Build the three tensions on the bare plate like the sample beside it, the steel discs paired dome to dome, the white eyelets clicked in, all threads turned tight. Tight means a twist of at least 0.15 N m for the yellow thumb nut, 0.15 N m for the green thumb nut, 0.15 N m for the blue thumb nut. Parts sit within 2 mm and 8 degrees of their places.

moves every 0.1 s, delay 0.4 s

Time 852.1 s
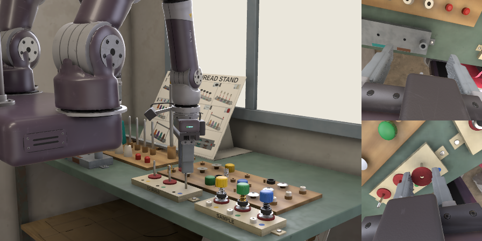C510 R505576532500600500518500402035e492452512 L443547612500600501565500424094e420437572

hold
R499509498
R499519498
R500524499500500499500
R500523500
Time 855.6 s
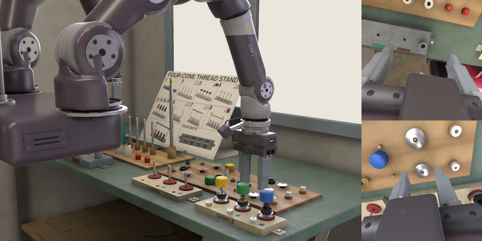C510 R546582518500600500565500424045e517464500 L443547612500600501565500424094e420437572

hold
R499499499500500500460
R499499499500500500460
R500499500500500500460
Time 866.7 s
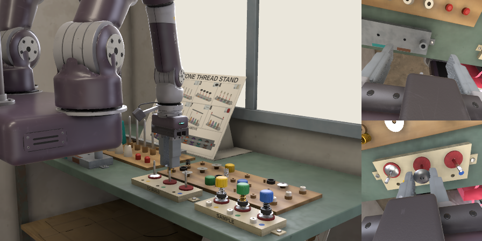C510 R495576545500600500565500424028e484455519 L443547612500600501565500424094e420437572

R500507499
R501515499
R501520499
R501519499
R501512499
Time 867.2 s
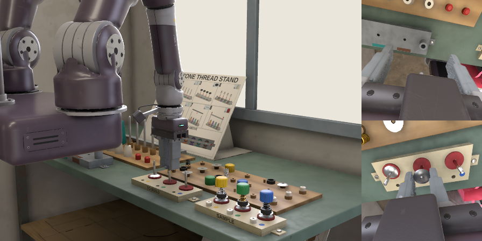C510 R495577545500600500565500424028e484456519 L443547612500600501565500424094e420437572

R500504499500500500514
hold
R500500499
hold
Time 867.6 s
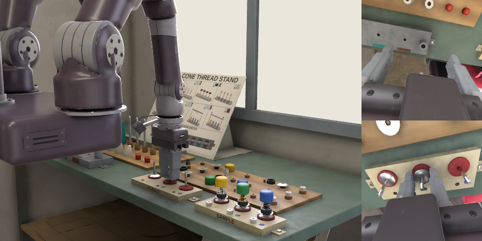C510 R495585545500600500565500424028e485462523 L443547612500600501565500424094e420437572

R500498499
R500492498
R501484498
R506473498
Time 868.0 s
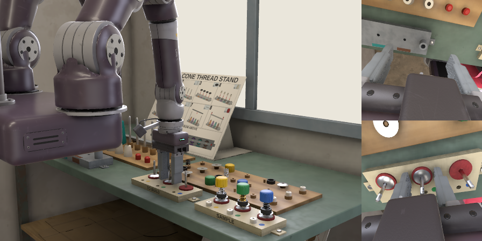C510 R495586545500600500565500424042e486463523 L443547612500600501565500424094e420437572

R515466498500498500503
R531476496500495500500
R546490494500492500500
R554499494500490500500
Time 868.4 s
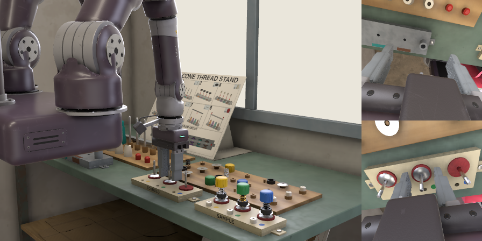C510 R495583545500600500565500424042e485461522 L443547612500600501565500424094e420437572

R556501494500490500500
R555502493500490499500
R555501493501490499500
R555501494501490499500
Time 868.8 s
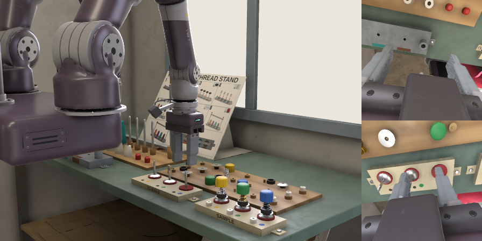C510 R507574543500600500570500428045e491454515 L443547612500600501565500424094e420437572

R555502494500491499500
R555502494500491499500
R555502494500490499500
R552505494500490499500
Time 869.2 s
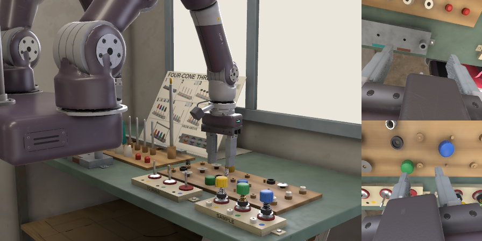C510 R531574541499600500580501440045e504460511 L443547612500600501565500424094e420437572

R546509494500490499500
R529512496501490499500
R513513498501491499500
R504508499500494499500
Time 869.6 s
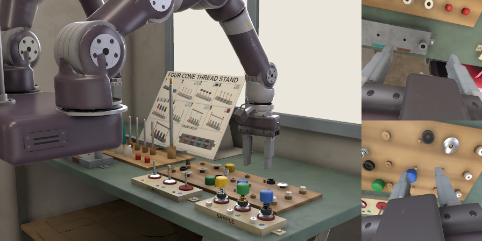C510 R554575538499600500587501451045e516468507 L443547612500600501565500424094e420437572

hold
hold
R499500499
R499501499
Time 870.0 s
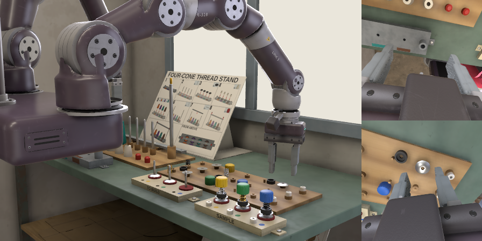C510 R568580537499600500593501464045e523479506 L444547612500600501565500424094e420437572

R499506500
R499512500
R499514499
R499513499
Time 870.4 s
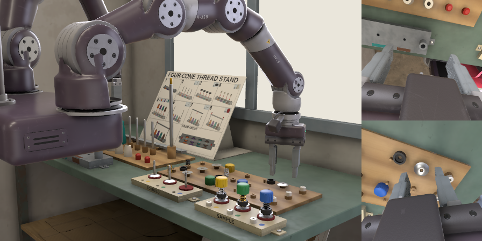C510 R568581537500600500594500466045e523480506 L443547612500600501565500424094e420437572

hold
R499502499
hold
R499499499500500500460
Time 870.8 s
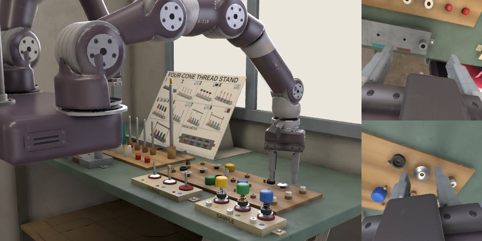C510 R568584537500600500594500466045e524483506 L443547612500600501565500424094e420437572

R500499500500500500460
R500499500501500499460
hold
R499498499500500500500
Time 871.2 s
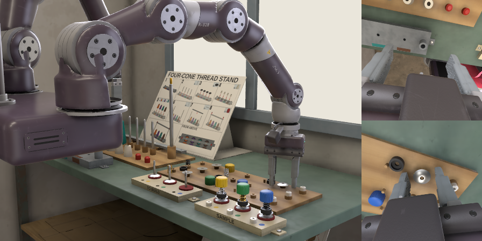C510 R568587537500600500594500466045e524485507 L443547612500600501565500424094e420437572

R499493499
R497487499
R484482498
R470480497
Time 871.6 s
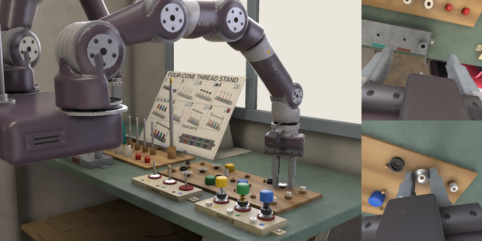C510 R568587537501600501594500466028e524485507 L443547612500600501565500424094e420437572

R458483495
R451488495
R448491495
R447492494
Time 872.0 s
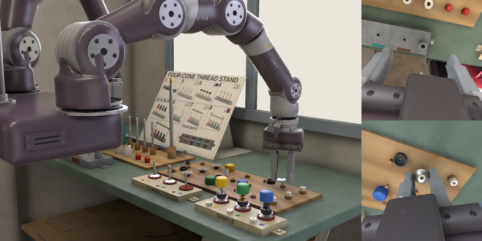C510 R565583537501600501594500466028e522479506 L444547612500600501565500424094e420437572

R447492494
R448492495
R448492495499500501500
R448492494
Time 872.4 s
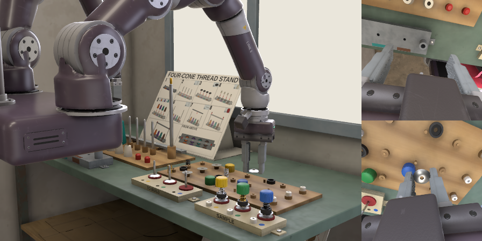C510 R546577535501600501594499466028e513465507 L443547612500600501565500424094e420437572

R451494494
R457497495
R471502497
R485507498
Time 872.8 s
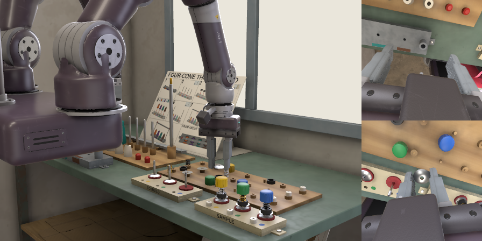C510 R524574534501600501594499466028e501455509 L443547612500600501565500424094e420437572

hold
hold
R500499499
hold
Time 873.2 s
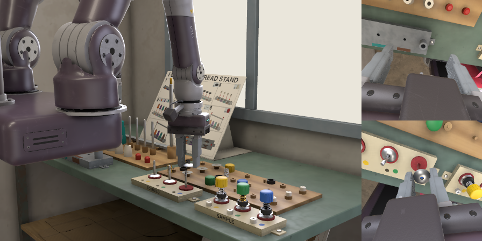C510 R506573532501600500594499466028e491451510 L443547612500600501565500424094e420437572

hold
R500502499
R500504498
R500504498
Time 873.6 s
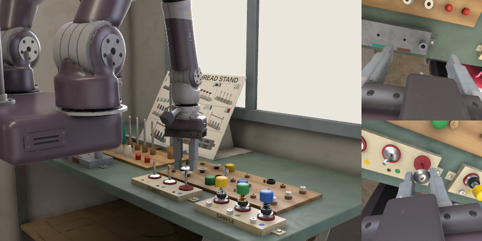C510 R505575532500600500594500466028e491452511 L443547612500600501565500424094e420437572

R500504498
hold
hold
hold
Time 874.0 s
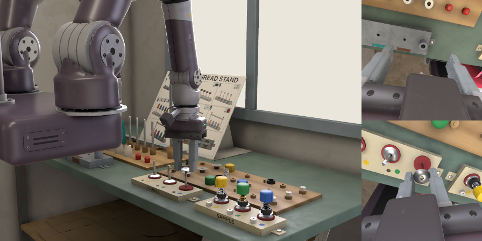C510 R505576532500600500594500466028e492453511 L443547612500600501565500424094e420437572

hold
R500508499
R500516499
R500520500
R500519500
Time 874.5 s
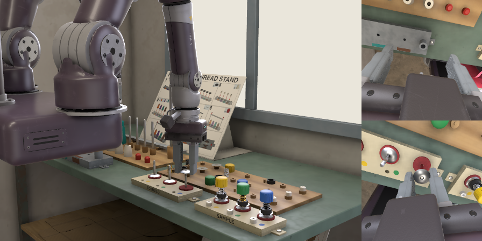C510 R505577532500600500594500466028e492454512 L443547612500600501565500424094e420437572

R500513499
R500505499501500499514
hold
R499499499500500500500
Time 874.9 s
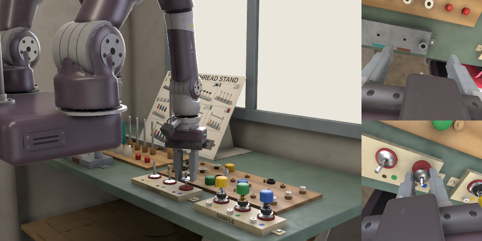C510 R505583532500600500594500466028e494459515 L443547612500600501565500424094e420437572

hold
R500498499
R500493499
R500487503500501500503
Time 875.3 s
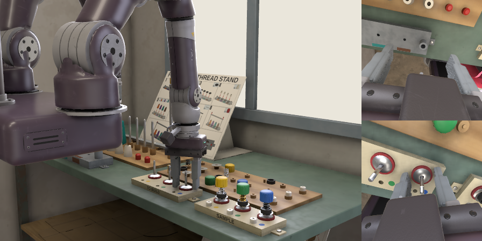C510 R505587532500600501594500466042e495462516 L443547612500600501565500424094e420437572

R500483517500506500500
R501484532500511500500
R502489544500515500500
R502493550500517500500
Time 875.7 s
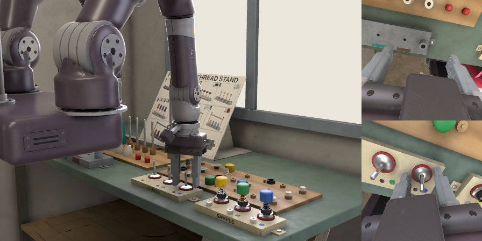C510 R505585532500600501594500466042e494461515 L443547612500600501565500424094e420437572

R502496549500518500500
R502499543501519500500
R501504528501519500500
R501507514501518500500
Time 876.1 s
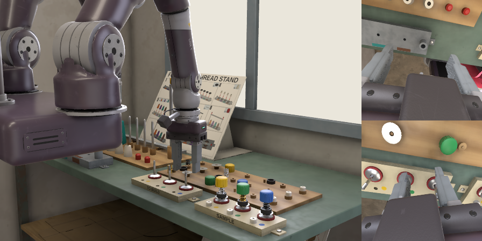C510 R506579547501600500587499450045e491459518 L443547612500600501565500424094e420437572

R500505505501511500500
R500502500
hold
hold
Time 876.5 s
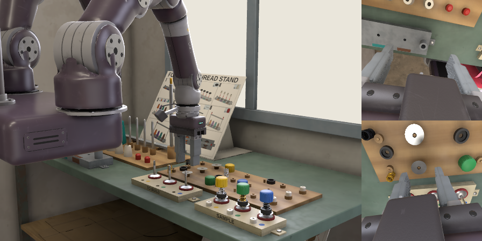C510 R507580563501600499569499428045e489466525 L443547613500600501565500424094e420437572

hold
hold
R499505499
R498512499
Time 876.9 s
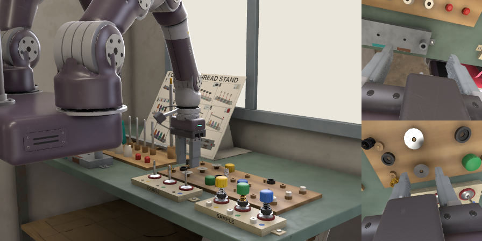C510 R507581564501600500565500424045e489467526 L443547612500600501565500424094e420437572

R499514499
R500511499
R500506499
hold
hold
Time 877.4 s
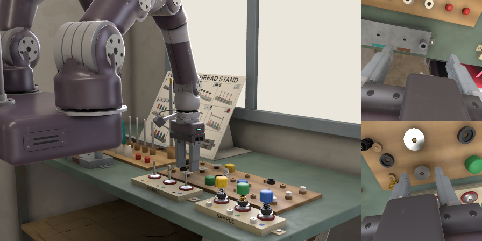C510 R506583564500600500565500424045e489469527 L443547612500600501565500424094e420437572

R500499499500500500460
R500499499500500500460
R500499499500500500460
hold
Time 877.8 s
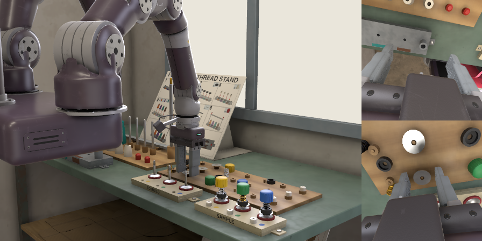C510 R506587564500600500565500424045e489472528 L443547612500600501565500424094e420437572

R500498498
R500494498
R498488498
R490481496
R481476494
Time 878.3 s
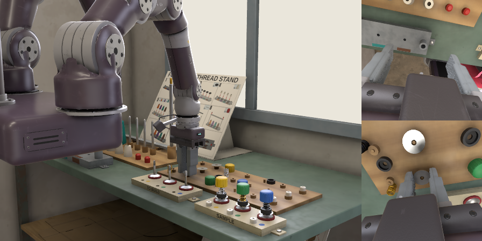C510 R506587564500600500565500424028e489472528 L443547612500600501565500424094e420437572

R470477490
R462480487
R461484486
R466489488
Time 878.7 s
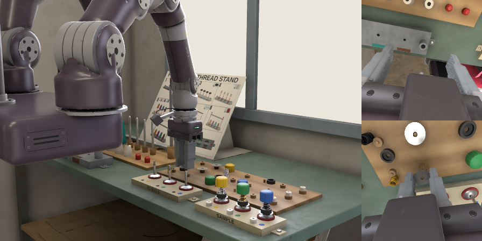C510 R504581563501600500565500424028e488468526 L443547612500600500565500424094e420437572

R478498492
R489504496
R496504497
hold
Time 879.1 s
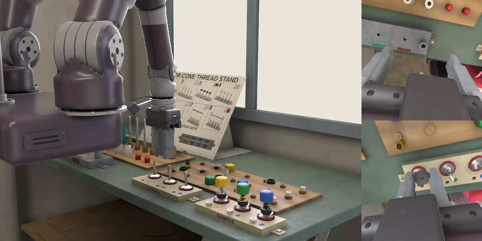C510 R488573558501600501565500424028e478457523 L443547612500600500565500424094e420437572

hold
R499499499
R499500499
R500502499
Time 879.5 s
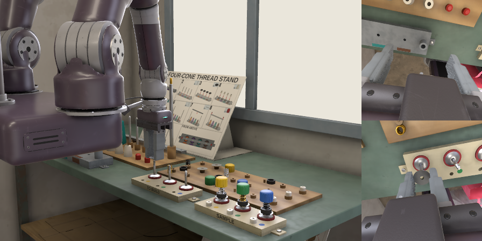C510 R484574557500600500565500424028e475457523 L443547613500600500565500424094e420437572

R500504500
R500504500
R500504499
hold
